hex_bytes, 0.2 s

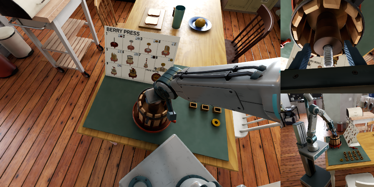R 67 523 268, -9 95 28, -95 1 -32, 65. Base. Head 52 61. Camera 763, 0 87 49, 100 0 0

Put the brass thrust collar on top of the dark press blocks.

88E7326FC7FC8B080169C800800800800800
